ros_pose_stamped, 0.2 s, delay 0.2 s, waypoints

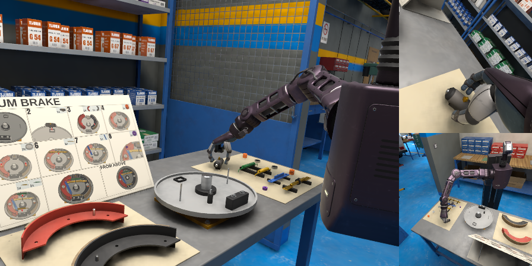R 432 -562 34, 0 0 -100, 100 -3 0, 40, tips 13 13 105, 20 66 105, 5 66 105, -9 34 56, -18 33 50. Base. Camera 189 530 378, 28 -93 -22, -95 -30 8
pose: {position: {x: 0.4321, y: -0.5622, z: 0.0341}, orientation: {x: 0.716, y: 0.698, z: 0.000, w: 0.001}}
gripper: {position: 0.0401}
thumb: {thumb_x: 0.0127, thumb_y: 0.0130, thumb_z: 0.1047}
index: {index_x: 0.0200, index_y: 0.0656, index_z: 0.1053}
middle: {middle_x: 0.0052, middle_y: 0.0657, middle_z: 0.1053}
ring: {ring_x: -0.0086, ring_y: 0.0339, ring_z: 0.0559}
little: {little_x: -0.0179, little_y: 0.0327, little_z: 0.0505}
base: {forward: 0.0000, left: 0.0000, turn_left: 0.000}

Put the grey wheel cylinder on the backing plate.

pose: {position: {x: 0.4331, y: -0.5627, z: 0.0321}, orientation: {x: 0.717, y: 0.697, z: 0.003, w: -0.003}}
gripper: {position: 0.0413}
thumb: {thumb_x: 0.0127, thumb_y: 0.0120, thumb_z: 0.1047}
index: {index_x: 0.0200, index_y: 0.0662, index_z: 0.1055}
middle: {middle_x: 0.0052, middle_y: 0.0667, middle_z: 0.1053}
ring: {ring_x: -0.0087, ring_y: 0.0341, ring_z: 0.0559}
little: {little_x: -0.0177, little_y: 0.0327, little_z: 0.0506}
base: {forward: -0.0001, left: -0.0001, turn_left: 0.000}
